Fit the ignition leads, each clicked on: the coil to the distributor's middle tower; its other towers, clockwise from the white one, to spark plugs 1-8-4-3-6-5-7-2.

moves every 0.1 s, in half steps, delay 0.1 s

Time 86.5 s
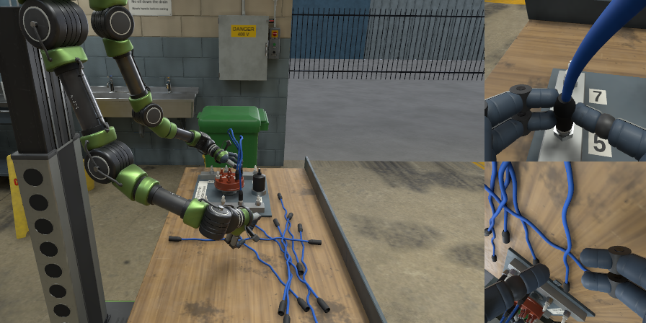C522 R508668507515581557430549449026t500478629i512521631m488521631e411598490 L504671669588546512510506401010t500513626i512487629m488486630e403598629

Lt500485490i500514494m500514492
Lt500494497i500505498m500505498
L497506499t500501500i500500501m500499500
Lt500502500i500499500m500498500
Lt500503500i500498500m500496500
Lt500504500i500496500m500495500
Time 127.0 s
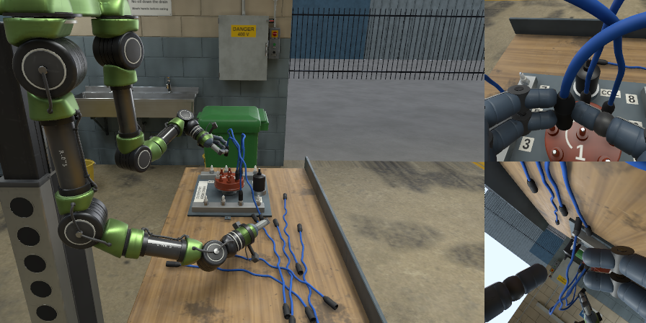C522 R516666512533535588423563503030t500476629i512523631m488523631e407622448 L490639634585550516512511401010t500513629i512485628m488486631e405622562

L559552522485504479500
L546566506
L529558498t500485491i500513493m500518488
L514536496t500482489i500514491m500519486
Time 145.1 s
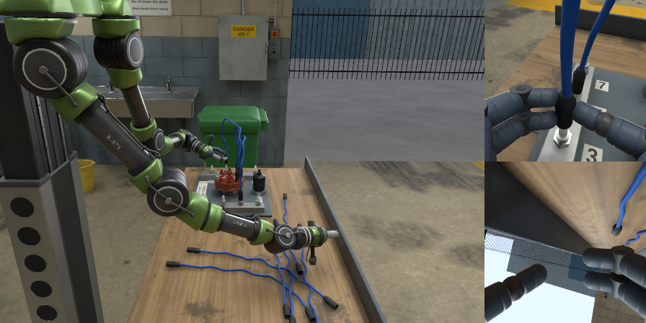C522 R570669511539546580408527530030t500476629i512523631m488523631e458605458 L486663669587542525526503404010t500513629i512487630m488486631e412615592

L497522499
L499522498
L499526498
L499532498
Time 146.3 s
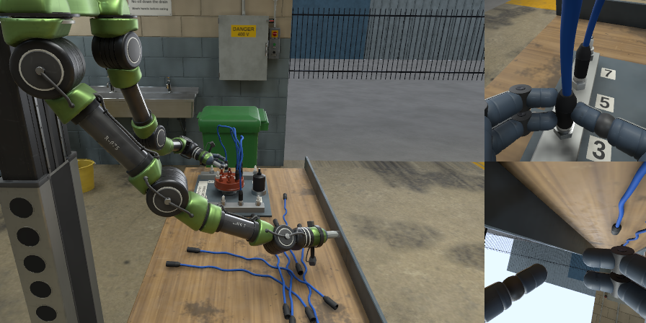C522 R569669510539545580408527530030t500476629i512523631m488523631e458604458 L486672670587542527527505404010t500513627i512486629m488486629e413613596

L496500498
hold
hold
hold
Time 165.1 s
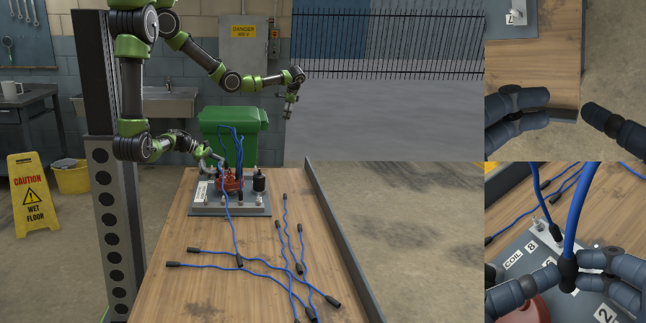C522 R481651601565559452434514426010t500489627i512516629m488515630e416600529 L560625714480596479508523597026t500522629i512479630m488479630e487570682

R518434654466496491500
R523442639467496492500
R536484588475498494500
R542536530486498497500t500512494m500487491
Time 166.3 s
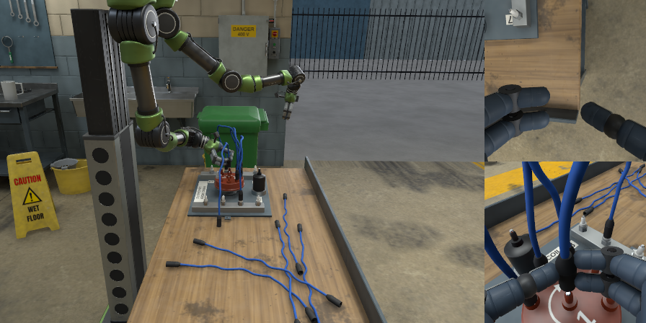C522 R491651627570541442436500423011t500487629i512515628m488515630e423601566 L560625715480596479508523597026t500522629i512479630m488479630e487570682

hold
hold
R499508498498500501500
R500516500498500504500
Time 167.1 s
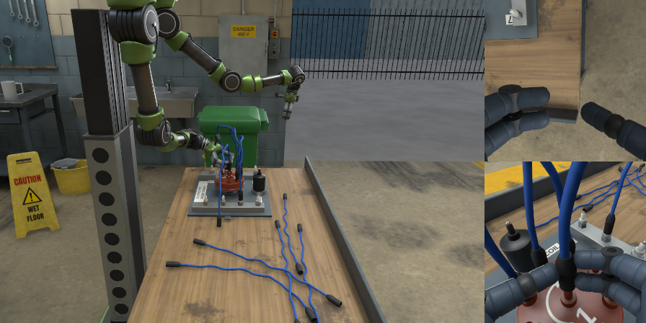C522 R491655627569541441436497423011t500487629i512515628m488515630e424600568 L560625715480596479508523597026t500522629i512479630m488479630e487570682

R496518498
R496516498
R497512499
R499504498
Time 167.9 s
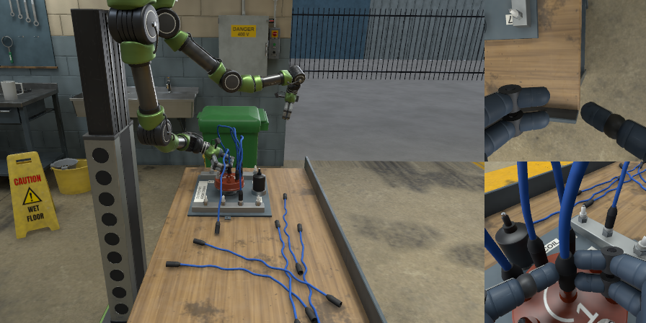C522 R491658627569541441436497423011t500487629i512515628m488515630e424600569 L560625715480596479508523597026t500522629i512479630m488479630e487570682

hold
Ri500489494
hold
R497504499
R497510499
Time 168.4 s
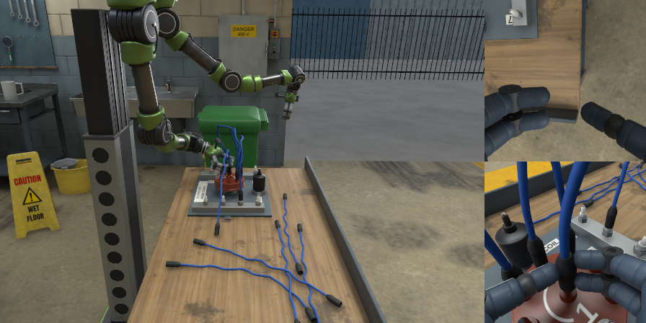C522 R491658627569541441436497423011t500487629i512515629m488515630e424600569 L560625715480596479508523597026t500522629i512479630m488479630e487570682

R499516498
R498518497
R498518497t500514492i500488494m500486491
Rt500516490i500486493m500485490
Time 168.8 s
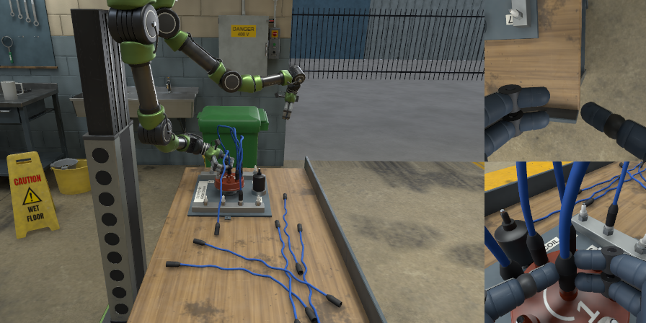C522 R491660627570541441436498423011t500487629i512515629m488515629e424600571 L560625715480596479508523597026t500522629i512479630m488479630e487570682

Rt500518487i500485491m500483488
Rt500519487i500484491m500482488
hold
Rt500518488
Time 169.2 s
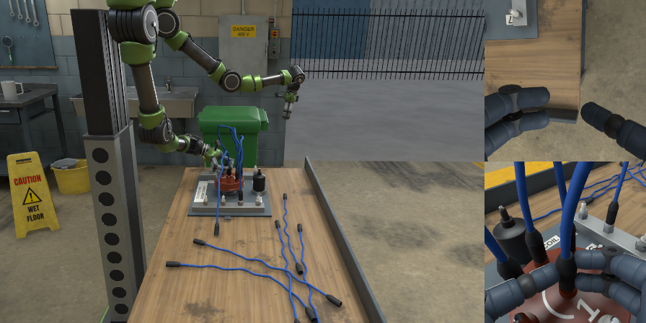C522 R491661627570541441436497423011t500488628i512515629m488515629e424599571 L560625714480596479508523597026t500522629i512479630m488479630e487570682

hold
hold
hold
Rt500516490i500486492m500484490
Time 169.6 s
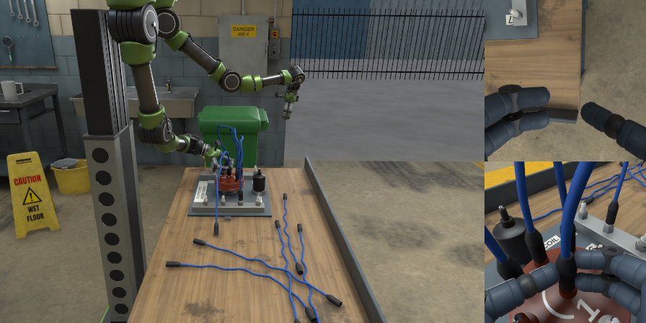C522 R491661627569541441436497423011t500487628i512515629m488515629e424599571 L560625715480596479508523597026t500522629i512479630m488479630e487570682

Rt500507496i500494497m500493496
Rt500499500i500500501m500501500
Rt500498500i500501500m500502500
Rt500497500i500502500m500503500
Rm500502500
hold
R498492497498500497500i500501500
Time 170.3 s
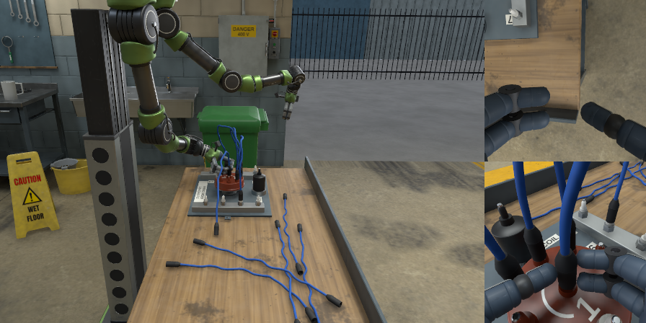C522 R491662627569541441436497423016t500484629i512518629m488517629e424599571 L560625715480596479508523597026t500522629i512479630m488479630e487570682

R497482499499500494500
R497474502496500490500i500499500
R497474502498502489500i500498500
R497480499t500498500i500499500
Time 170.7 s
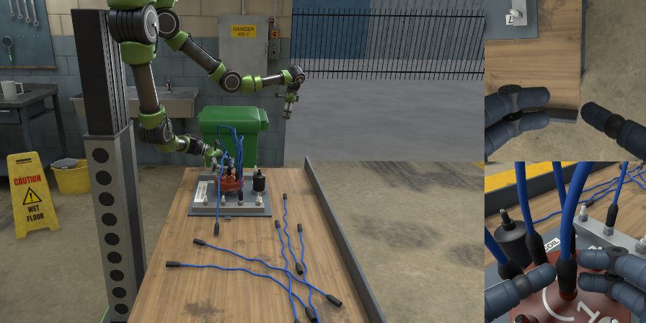C522 R491660627570539441436498423017t500484629i512518629m488517629e424599571 L560625715480596479508523597026t500522629i512479630m488479630e487570682

Rt500497501i500500501m500501501
hold
Ri500501501
hold
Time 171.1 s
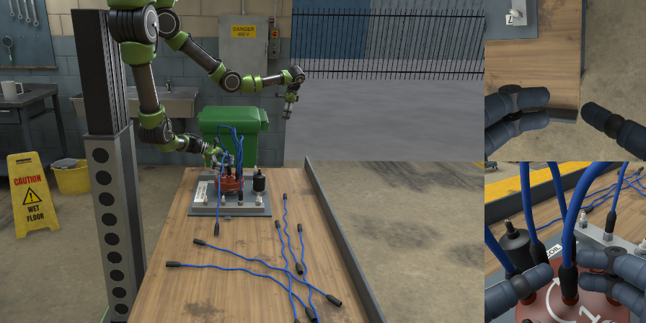C522 R491657628571536440435500424020t500481630i512518630m488518630e424599571 L560625715480596479508523597026t500522629i512479630m488479630e487570682

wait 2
Rt500505500i500496501m500495501
hold
Rt500505500i500495500m500495500
Rt500505500i500495500m500500499
Rt500505500i500495500
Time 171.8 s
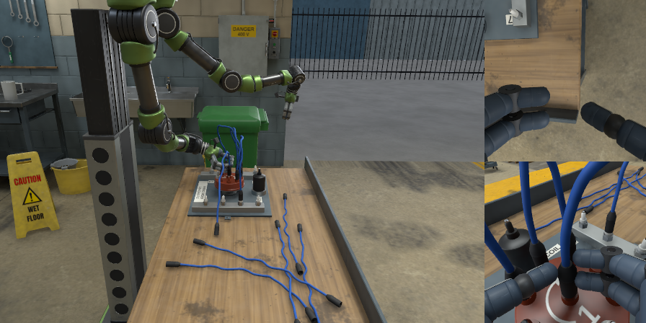C522 R491657628571536440435500424012t500485630i512515631m488515631e424599571 L560625715480596479508523597026t500522629i512479630m488479630e487570682

Rt500500499i500495500
Ri500494500
Rt500499499i500494499
Ri500494499
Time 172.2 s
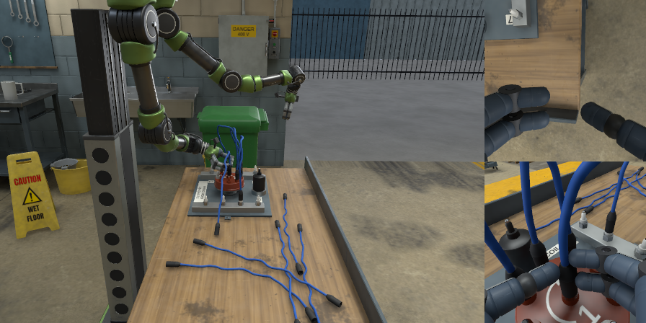C522 R491657628571536440435500424010t500486630i512511631m488516630e424599571 L560625715480596479508523597026t500522629i512479630m488479630e487570682

Rt500507497i500496497m500496499
Ri500496497
Rt500505498i500498498m500498499
Ri500497498m500498499
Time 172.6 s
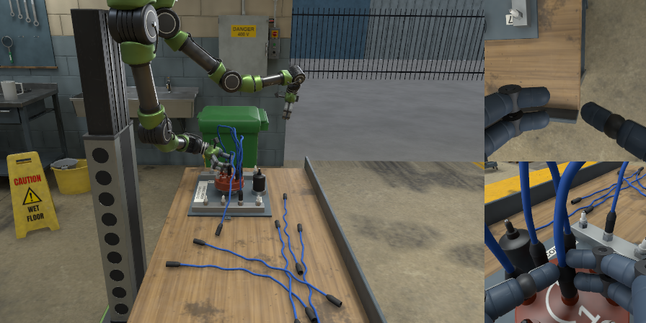C522 R491657628571536440435500424008t500487629i512509631m488514630e424599571 L560625715480596479508523597026t500522629i512479630m488479630e487570682

Rt500504498i500496498m500497499
Rt500505497i500495497
hold
Rt500506497i500494497m500496498
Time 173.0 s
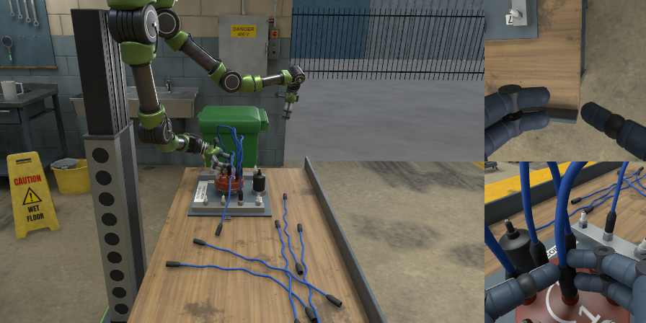C522 R491657628571536440435500424008t500487629i512510631m488515630e424599571 L560625715480596479508523597026t500522629i512479630m488479630e487570682

Rt500506497
Rt500507496m500495498
Ri500494497
R499504498t500508495i500493496m500494497
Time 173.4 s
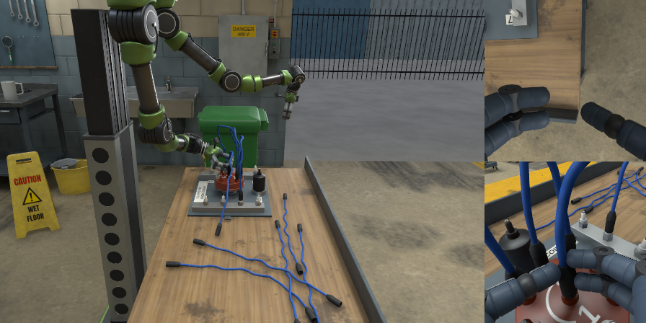C522 R491657628571536440435500424007t500488629i512509631m488514630e424599571 L560625715480596479508523597026t500522629i512479630m488479630e487570682

R499514498
R501524497t500508495i500492496
R501532494t500509495i500492496m500493497
R500536493m500492496
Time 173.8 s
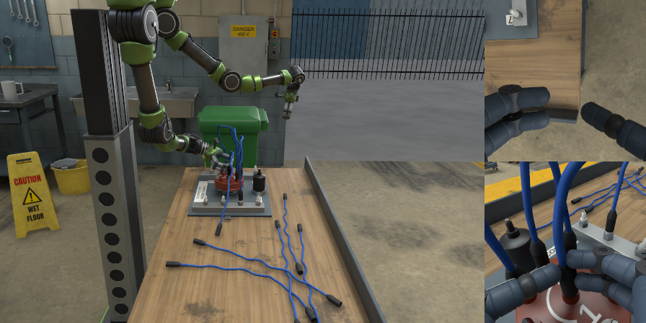C522 R491658628571536440435500424007t500488628i512509630m488515630e424599573 L559625714480596479509523597026t500522629i512479630m488479630e487570682

Rt500508496m500492497
hold
R501520494m500492496
R501514494
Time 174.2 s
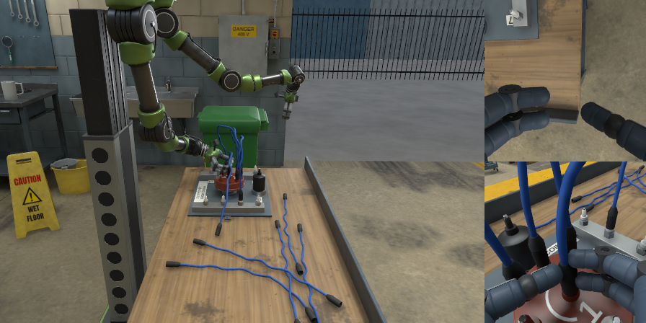C522 R491660628571536440435501424007t500489627i512511631m488516631e425599574 L559625714480596479509523597026t500522629i512479630m488479630e487570682

R500508496t500508496i500489495m500491496
R500504496
R498504497t500509495m500490495
hold
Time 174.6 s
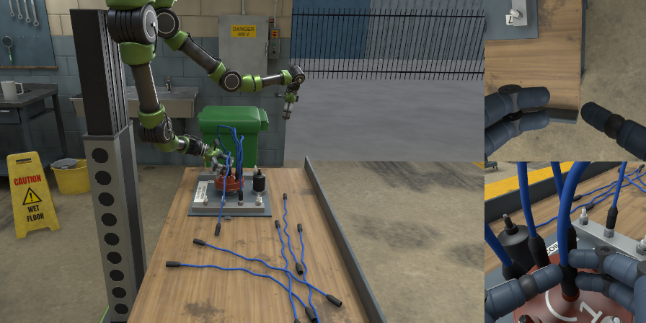C522 R491659628571536440435500424007t500489627i512511631m488516631e424599573 L560625714480596479508523597026t500522629i512479630m488479630e487570682

Rt500510495i500488494m500489495
hold
Rt500511493m500489494
Rt500510494
Rt500503497i500496496m500495496
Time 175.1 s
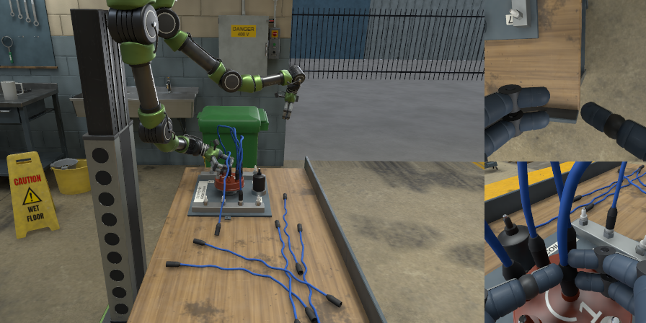C522 R491659628571536440435500424006t500489627i512510631m488515631e424599573 L560625715480596479508523597026t500522629i512479630m488479630e487570682

Rt500494501i500506499m500502499
Rt500489503i500510500m500506500
R498504497t500488503i500511500m500506500
Rt500490503
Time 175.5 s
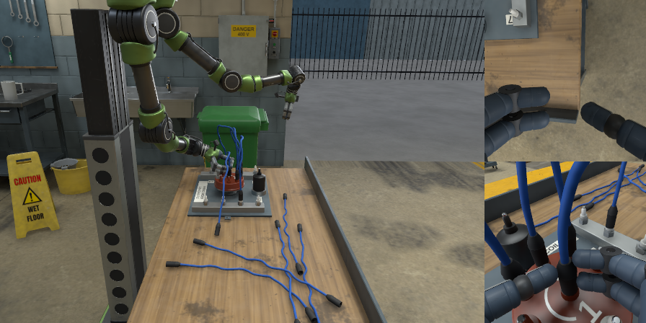C522 R491660628571536440435500424018t500483628i512516630m488518630e424599573 L560625715480596479508523597026t500522629i512479630m488479630e487570682

Rt500496501i500503500m500502500
Rt500499500
R497492499t500502499
R494478501
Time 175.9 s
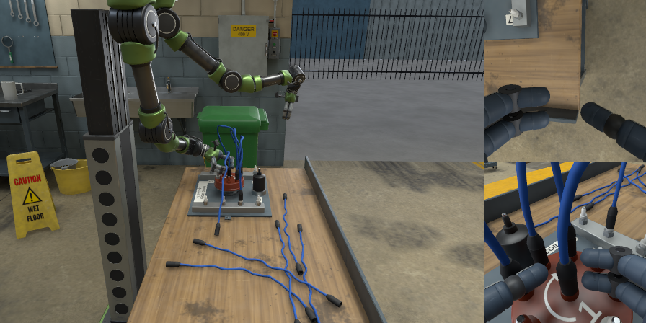C522 R491660628571536440435500424028t500476630i512521630m488521631e424599573 L560625715480596479508523597026t500522629i512479630m488479630e487570682

R486456511t500501500
R468430525
R451408531502500499500
R437396523509502499500
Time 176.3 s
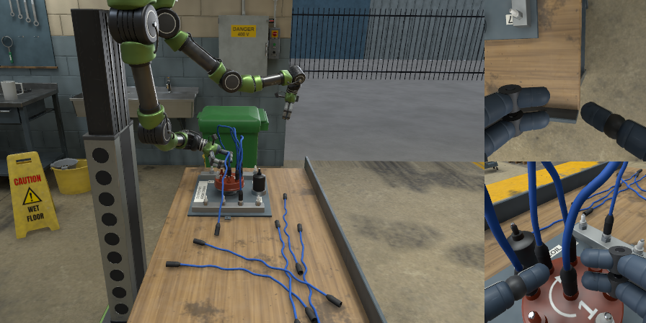C522 R488652630571536440436500424027t500478630i512521630m488521631e423599571 L560625715480596479508523597026t500522629i512479630m488479630e487570682

R431396496517506501500
R437410452527510502500
R446422414535514504500
R458430384541516505500
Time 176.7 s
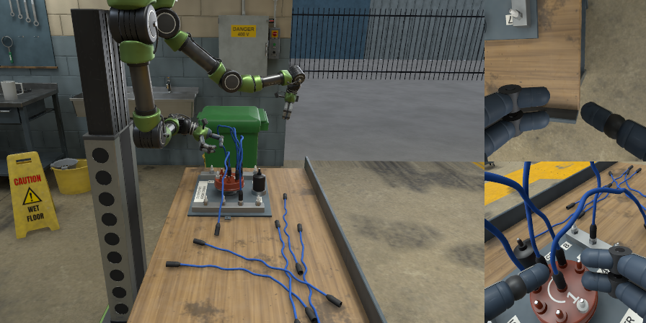C522 R477635629569544442433508426027t500478630i512521630m488521631e421601564 L560625715480596479508523597026t500522629i512479630m488479630e487570682

R468428369543520508500
R483426360545526512500
R500428356545536519500
R521436360542546526500
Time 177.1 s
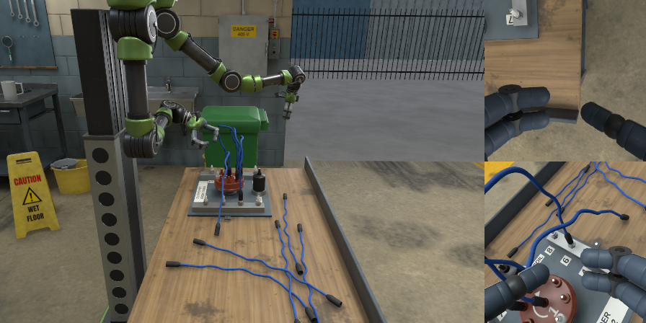C522 R472623607559563449424521439027t500478630i512521630m488521631e419602542 L560625714480596479508523597026t500522629i512479630m488479630e487570682

R538450372538552531500
R549468394533554534500
R556486413530552533500
R560502430527550532500
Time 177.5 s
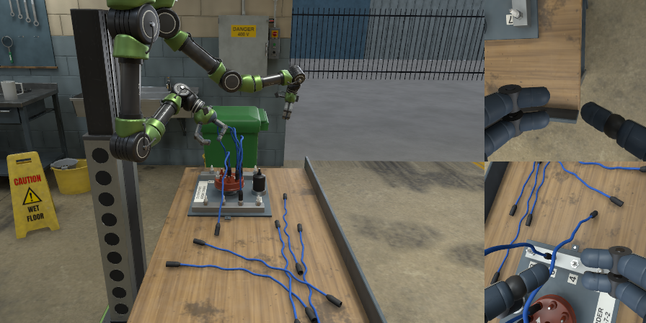C522 R478616586530583452406516468027t500478630i512521630m488521631e413600531 L560625714480596479508523597026t500522629i512479630m488479630e487570682

R563516439528550534500
R568532450529550536500
R575548458531552542500
R584564461534552547500
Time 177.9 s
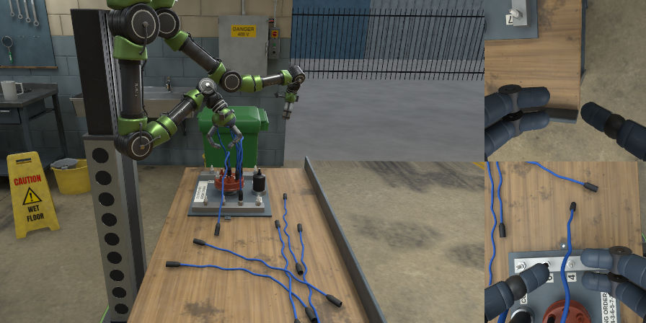C522 R489619577498593464400497499027t500478630i512521630m488521631e412602542 L560625715480596479508523597026t500522629i512479630m488479630e487570682

R588568464536554550500
R584564461537552548500
R571552463533546541500
R551538468524536530500
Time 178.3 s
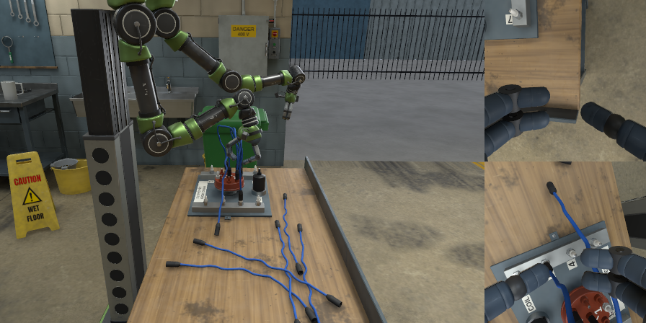C522 R503631571461592490410465526027t500478630i512521630m488521631e429602553 L560625715480596479508523597026t500522629i512479630m488479630e487570682

R530526476517524520500
R513512487508514509500
R503504493
hold
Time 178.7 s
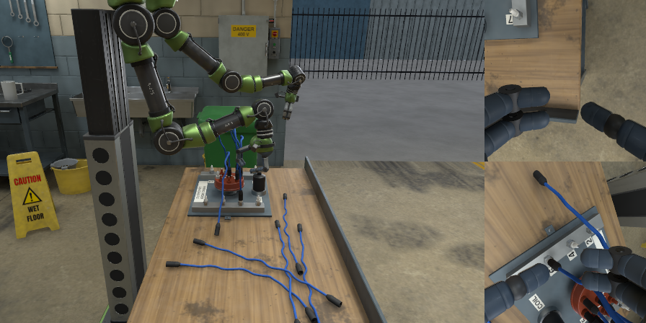C522 R508635568450586505420451534027t500478630i512521630m488521631e439600553 L560625714480596479508523597026t500522629i512479630m488479630e487570682

hold
hold
hold
R499500498
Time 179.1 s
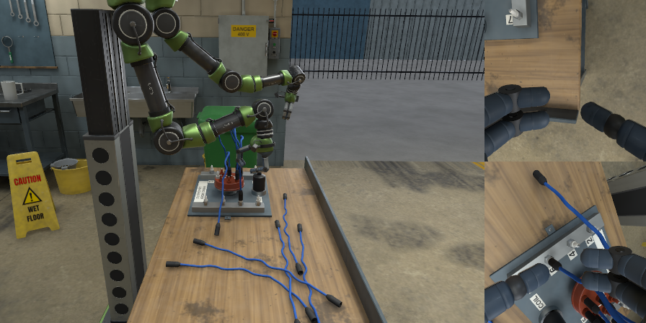C522 R508635568450587505420452535027t500478630i512521630m488521631e440600553 L560625715480596479508523597026t500522629i512479630m488479630e487570682

hold
R497502499
hold
hold
hold
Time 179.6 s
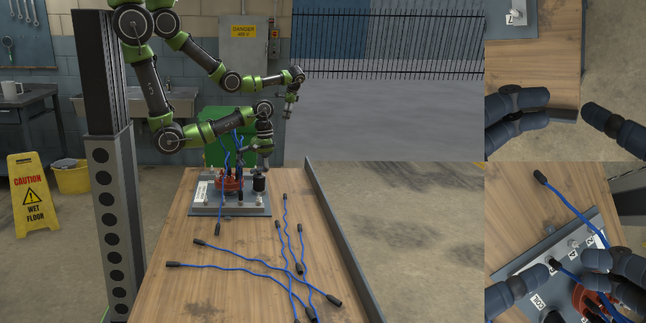C522 R508636568450587505419452534027t500478630i512521630m488521631e439600553 L560625715480596479508523597026t500522629i512479630m488479630e487570682

hold
B499496500
B497487500
B494475500
B492463500
B490453500
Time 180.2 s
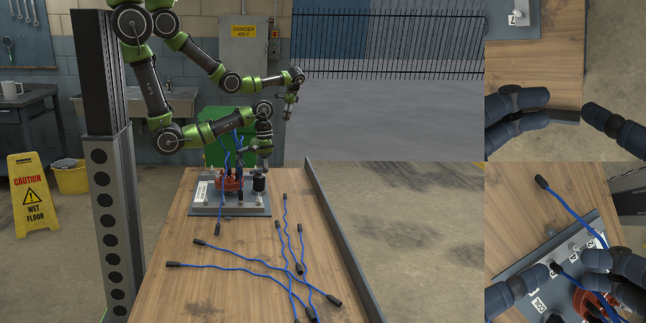C522 R508636565450587504419452535027t500478630i512521630m488521631e438600548 L559626711480596479508523597026t500522629i512479630m488479630e486570677

B488445500
B486440500
B486436500
R499498503 B486434500
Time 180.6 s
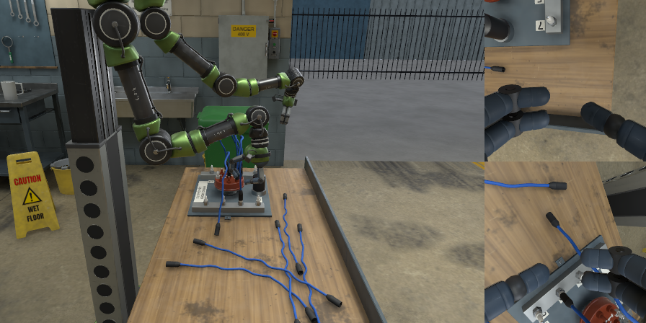C522 R502636541450587505419452534027t500478630i512521630m488521631e433600526 L554625687480596479509523597026t500522629i512479630m488479630e481571654

B485434500
B485436500
B487440500
B489446500
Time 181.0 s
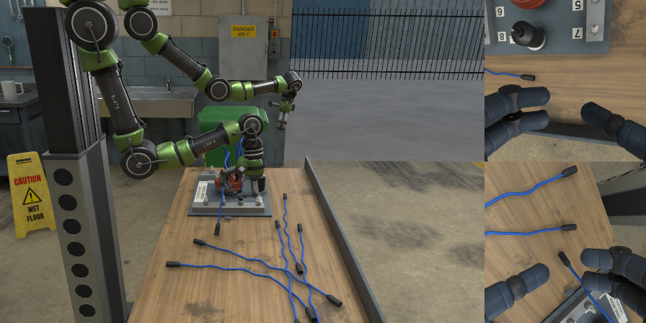C522 R496636514450587505419452534027t500478630i512521630m488521631e427600499 L547625660480596479508523597026t500522629i512479630m488479630e475570627

B490455500
B492464500
B494475500
B497486501
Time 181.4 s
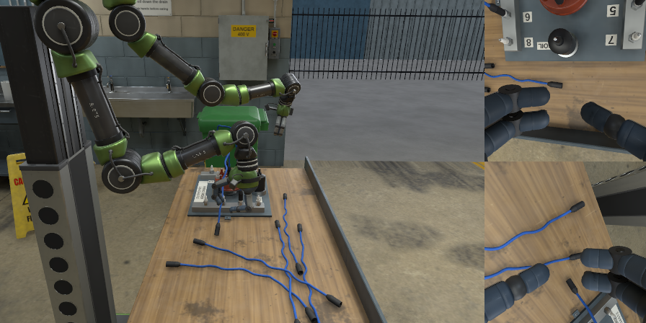C522 R492636492450587506419452534027t500478630i512521630m488521631e423600479 L543624639480596480509522597026t500522629i512479630m488479630e470570607

hold
hold
hold
hold
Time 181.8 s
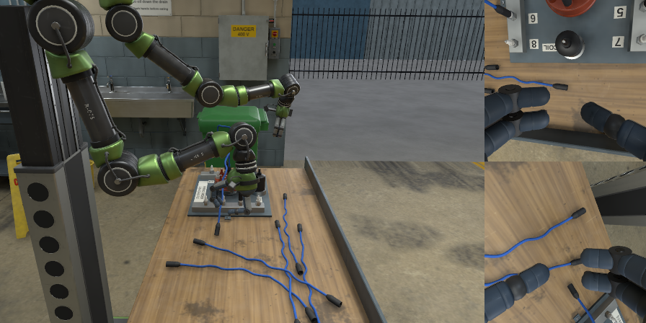C522 R491636490450587505419452534027t500478630i512521630m488521631e422600476 L542625637480596479508523597026t500522629i512479630m488479630e470570604

hold
hold
hold
hold
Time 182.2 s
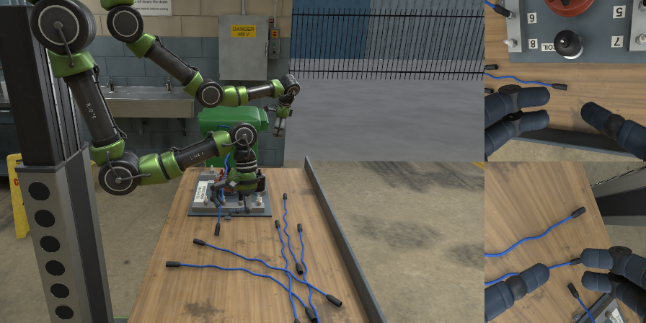C522 R491636490450587505419452534027t500478630i512521630m488521631e422600476 L542625637480596479508523597026t500522629i512479630m488479630e469570604

hold
hold
L494504483503506501500
L490510461506514501500
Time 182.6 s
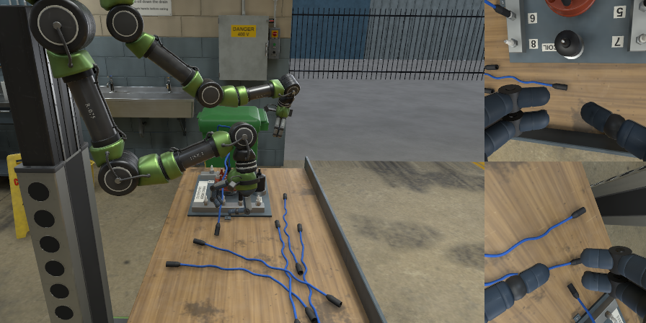C522 R491636490450587505419452534027t500478630i512521630m488521631e422600476 L542625637480596479508523597026t500522629i512479630m488479630e469570604

L484520430511526503500
L478526405514536503500
L473532378518546503500
L467534360519552504500
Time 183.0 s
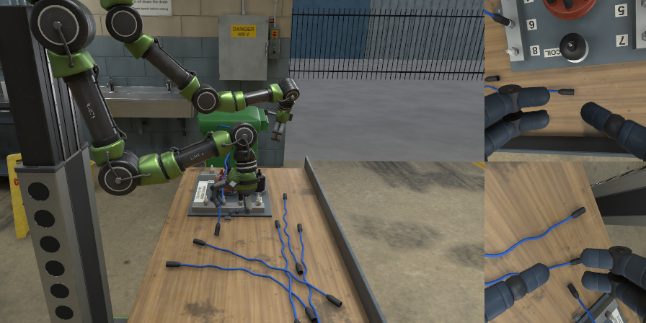C522 R491636490450587505419452534027t500478630i512521630m488521631e422600476 L540628628476596487520518596026t500522629i512479630m488479630e466576597

L459534348519556504500
L455532344519556504500
L447534347518558503500
L440536351515558502500
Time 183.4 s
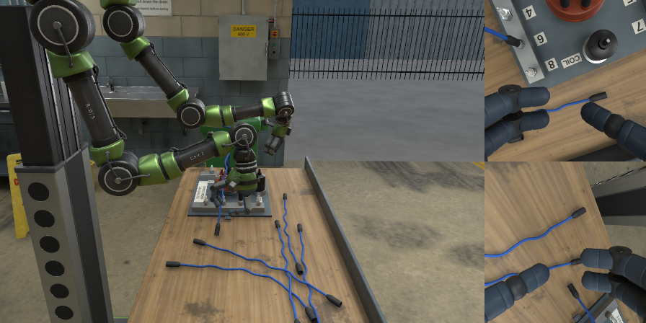C522 R491636490450587505419452534027t500478630i512521630m488521631e422600476 L534634603473596507550508586026t500522629i512479630m488479630e454587583

L428544359514560503500
L419550367514562503500
L405556378511564503500
L397558388508566502500
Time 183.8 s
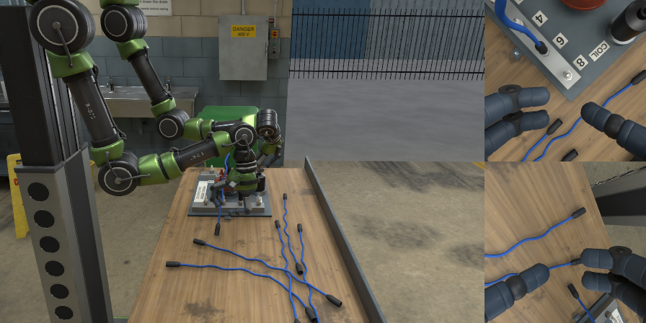C522 R491636490450587505419452534027t500478630i512521630m488521631e422600476 L523641579477594525577501563026t500522629i512479630m488479630e438595573

L390556392508566502500
L388552393508568502500
L385544392506570501500
L382540394506572501500
